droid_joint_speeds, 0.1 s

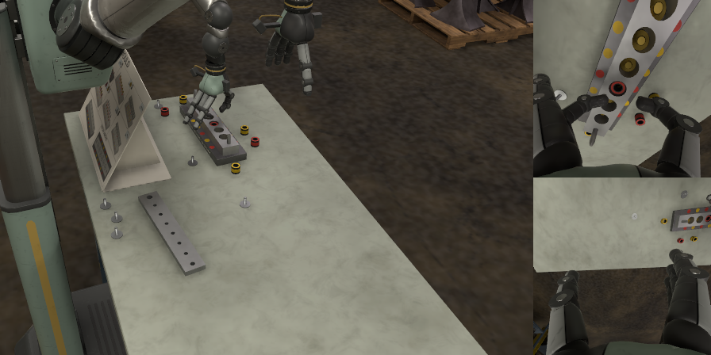R joints -36 138 48 111 -76 35 59, 487 -275 417, 0 0 -100, 0 100 0, 126, tips 0 -75 145, 23 74 147, 0 74 147, -23 74 147. L joints 87 29 -115 105 -65 -9 8, 458 134 81, 0 0 -100, 92 40 0, 36, tips 0 28 129, 23 -98 133, 0 -26 131, -23 -101 131. Torso joints 880. Base. Camera -77 -1306 1008, 36 71 -60, 91 -41 6

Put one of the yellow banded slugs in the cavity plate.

[0.01, 0.00, 0.00, 0.00, -0.01, 0.01, -0.01, 0.00, 0.000, 0.000, 0.000, 0.000, 0.000, 0.000, 0.000, 0.000, 0.000, 0.000, 0.000, 0.000, 0.05, -0.02, -0.01, -0.10, 0.01, 0.09, 0.62, 0.71, 0.000, 0.000, 0.000, 0.000, 0.000, 0.000, 0.000, 0.000, 0.000, 0.000, 0.000, 0.000, -0.006, 0.000, 0.000, 0.00]
